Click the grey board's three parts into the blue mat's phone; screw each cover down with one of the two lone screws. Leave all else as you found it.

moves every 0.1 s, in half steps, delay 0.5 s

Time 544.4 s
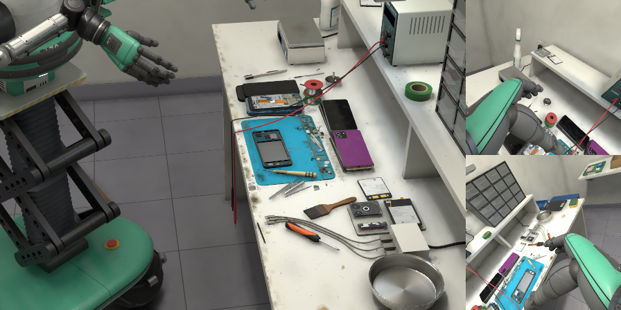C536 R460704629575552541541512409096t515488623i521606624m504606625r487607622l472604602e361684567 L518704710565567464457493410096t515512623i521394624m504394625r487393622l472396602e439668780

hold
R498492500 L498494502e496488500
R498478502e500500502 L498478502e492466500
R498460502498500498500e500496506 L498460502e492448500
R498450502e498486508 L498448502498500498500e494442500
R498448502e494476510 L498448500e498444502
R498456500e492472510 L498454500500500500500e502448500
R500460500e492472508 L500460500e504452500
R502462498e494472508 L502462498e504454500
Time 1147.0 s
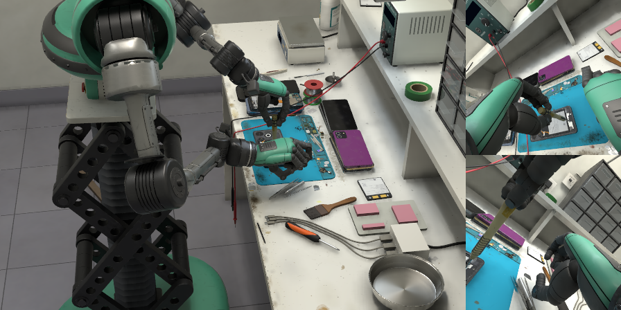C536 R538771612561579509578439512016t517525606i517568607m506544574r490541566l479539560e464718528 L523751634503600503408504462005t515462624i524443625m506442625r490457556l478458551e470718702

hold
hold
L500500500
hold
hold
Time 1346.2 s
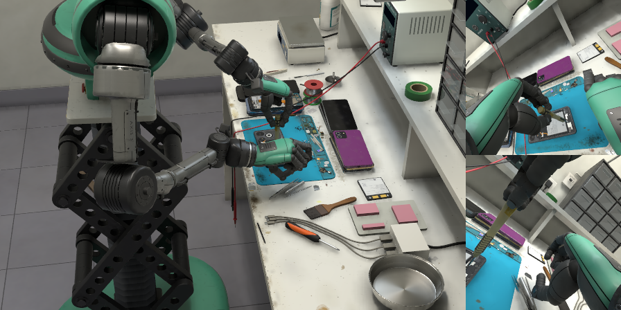C536 R538771612561579509578439511016t517525606i517568607m506544574r490541566l479539560e448723534 L525751634503600500408502462005t514462624i524443625m506442625r490457556l478458551e468720702

Lm500506498
Lt501488496
Lt501490497i498506498m500505498
L500500500t501492497m500504498
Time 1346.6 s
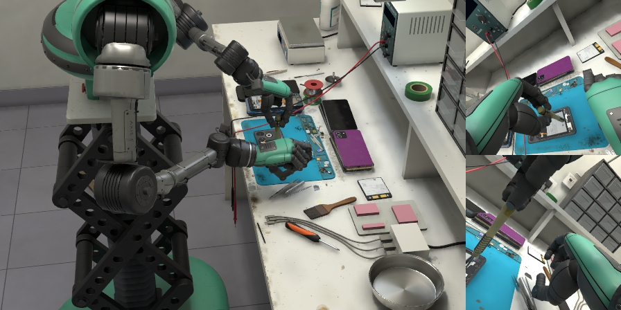C536 R538771612561579509578439511016t517525606i517568607m506544574r490541566l479539560e448723534 L525752634503600500408502462005t514463624i524443625m506442624r490457556l478458551e468720702

Lt501493498i499505498m500503499
Lt501493498i499504498
L500500500
hold
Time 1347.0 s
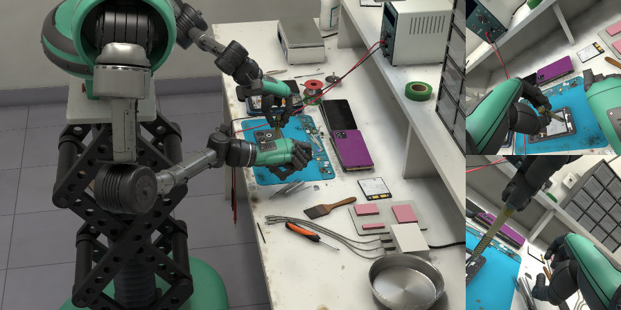C536 R538771612561579509578439511016t517525606i517568607m506544574r490541566l479539560e448723534 L525752634503600500408502462004t515462624i524443625m506442625r490457556l478458551e468720702

hold
Lt501492497i499505498
Lm500504498
hold
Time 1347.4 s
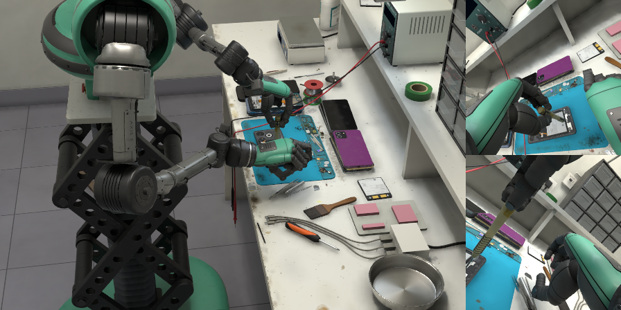C536 R538771612561579509578439511016t517525606i517568607m506544574r490541566l479539560e448723534 L525752634503600500408502462005t514463624i524443625m506442625r490457556l478458551e468720702

Lt501491497
Lt501487496i499507498m500505498
L500498500t501486495m500506497
L500496500i498508497
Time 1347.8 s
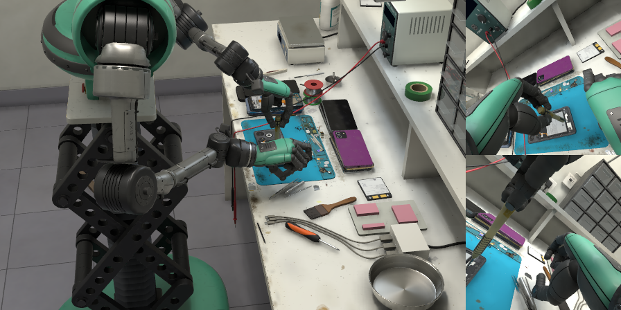C536 R538771612561579509578439511016t517525606i517568607m506544574r490541566l479539560e448723534 L525752634503600500408502462005t514463624i524443625m506442625r490457556l478458551e468720702

L500494500t501487496i498507497
Lt501488496
hold
Li499506498m500505498
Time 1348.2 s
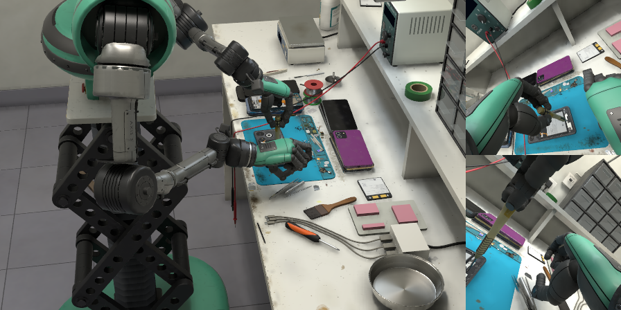C536 R538771612561579509578439511016t517525606i517568607m506544574r490541566l479539560e448723534 L525752634503600500408502462004t514462624i524443625m506443625r490457556l478458551e468720702

Lt501489496
hold
Lt501489497i498506498
hold
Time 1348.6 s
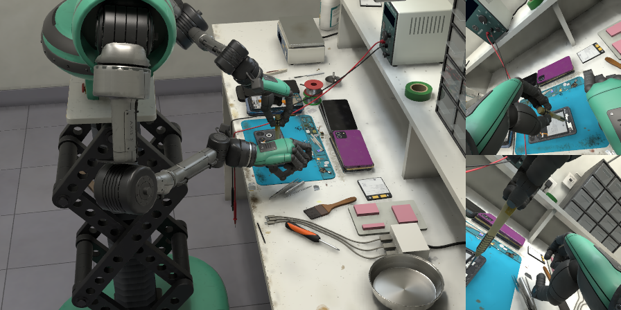C536 R538771612561579509578439511016t517525606i517568607m506544574r490541566l479539560e448723534 L525751634503600500408502462004t514462624i524443625m506443624r490457556l478458551e468720702

L498500502
L498500504t501490497m500504498
L498502502t501491497i499505498
Lt501492498m500503499
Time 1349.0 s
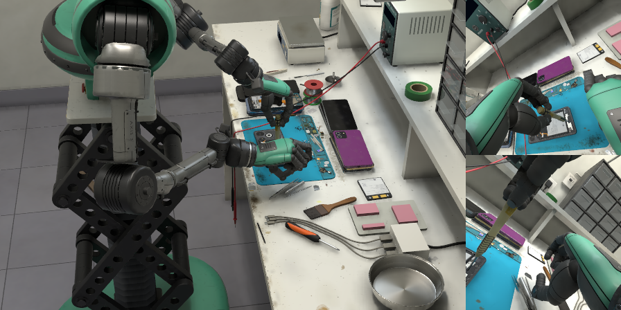C536 R538771612561579509578439511016t517525606i517568607m506544574r490541566l479539560e448723534 L525751634503600500408502462004t514462624i524443625m506442625r490457556l478458551e468720702

L500502500t501493498i499504499
hold
Lt501494498
Lm500503499
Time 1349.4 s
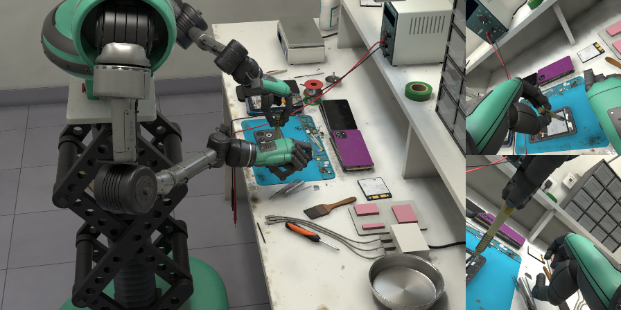C536 R538771612561579509578439511016t517525606i517568607m506544574r490541566l479539560e448723534 L525751635503600500408502462005t514462624i524443625m506442625r490457556l478458551e468720703

Lt501495499i499503499m500502499
Lr500501501l501500501
Lt501495499
L500500500t501496498r500501502l501501502
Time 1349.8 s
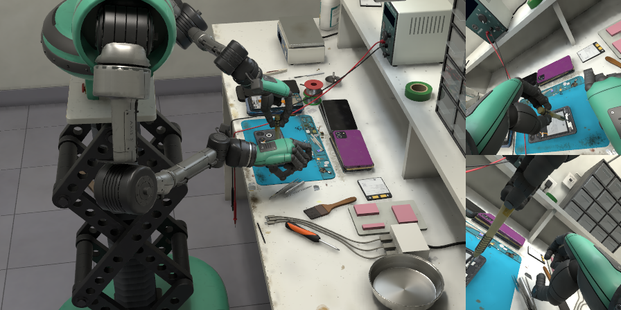C536 R538771612561579509578439511016t517525606i517568607m506544574r490541566l479539560e448723534 L525752635503600500408502462005t514462624i524442625m506442625r490457556l478458551e468720703

Lm500501499
Li500502499r500500502l500501502
Lt501494498i499503498m500502499
L500500500t501490497i499506498m500504498l501500500
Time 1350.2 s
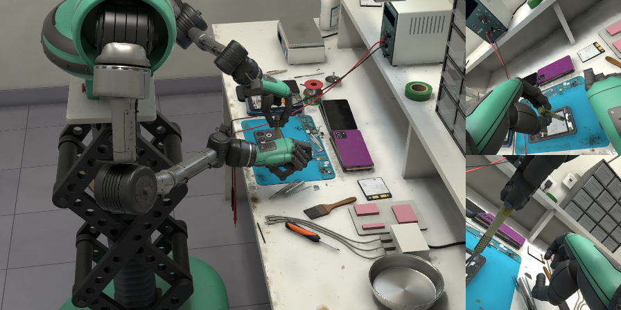C536 R538771612561579509578439511016t517525606i517568607m506544574r490541566l479539560e448723534 L525752635503600500408502462006t514463625i523442625m506442625r490457557l478458551e468720703

Lt501485495i498508497m500507497r500500498l501499499
Lt502483494i498510497m500508497r500499498l500499498
Lr500499497
Lt502485495i498509497l500499498
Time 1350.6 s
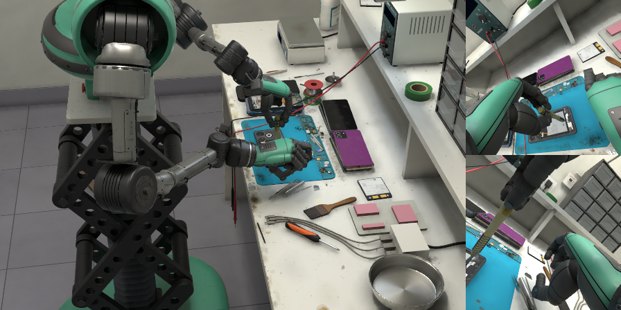C536 R538771612561579509578439511016t517525606i517568607m506544574r490541566l479539560e448723534 L525752635503600500408502462006t515463624i524442625m506442624r490458559l478460553e468720703

L500498500t501486495i499508497m500506497
L500496500t501488496i499507498m500505498
L500494500t501489497i499506498
Lt501491497m500504498
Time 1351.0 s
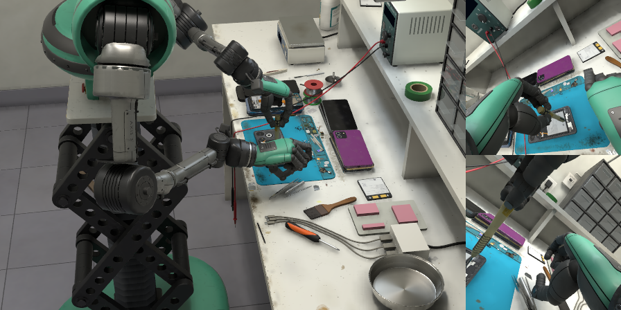C536 R538771612561579509578439511016t517525606i517568607m506544574r490541566l479539560e448723534 L525752635503600500408502462004t515462624i523443625m506442624r490457558l478459552e468720703

Lt501492497i498505498
Lt501493498m500503499
Lt501493498i499504499
Lt501492498
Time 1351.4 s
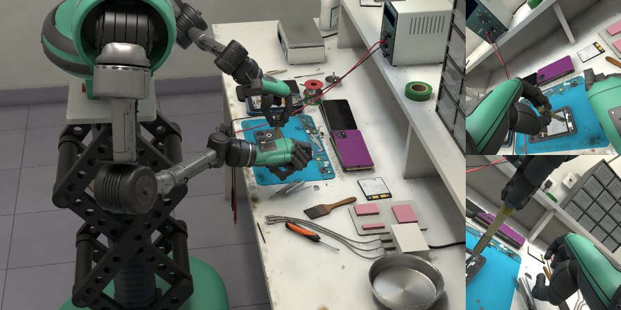C536 R538771612561579509578439511016t517525606i517568607m506544574r490541566l479539560e448723534 L525751635503600500408502462005t515462624i524443625m506442625r490457556l478458551e468720703

Li499504498
L500500498
L500500496t501494498i499504498
L502500496i499504499
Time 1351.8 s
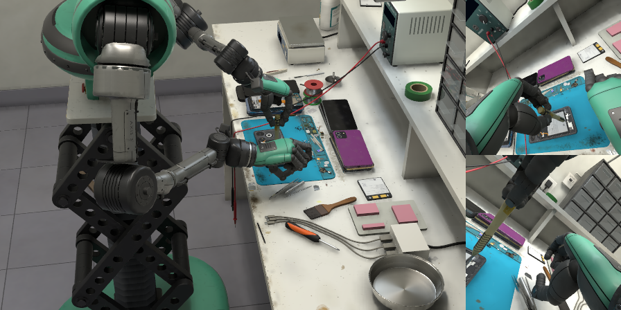C536 R538771612561579509578439511016t517525606i517568607m506544574r490541566l479539560e448723534 L525751635503600500408502462005t514463624i523443625m506442625r490457556l478458551e468720703

Lt501493498
Lt501492497
Li499505498
Lt501493498
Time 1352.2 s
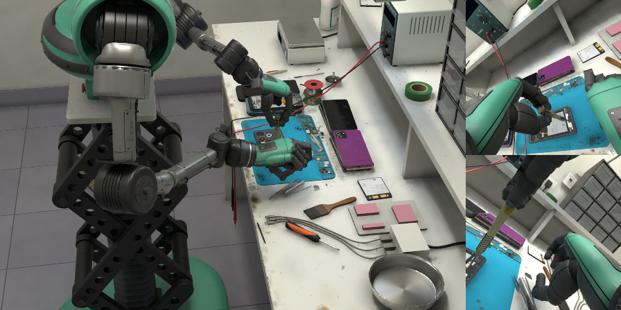C536 R538771612561579509578439511016t517525606i517568607m506544574r490541566l479539560e448723534 L525751634503600500408502462005t515463624i524442625m507442625r490457556l478458551e468720702

L498500502t501492498m500504498
L498500504t501490497i499506498m499505497
L498500504
Lm500504498
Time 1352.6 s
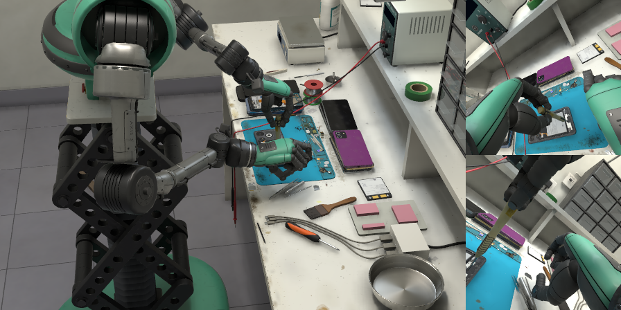C536 R538771612561579509578439511016t517525606i517568607m506544574r490541566l479539560e448723534 L526751634503600500408502462005t515462624i524442625m507442625r490457556l478458551e468720702

hold
hold
L500498496
L498498494
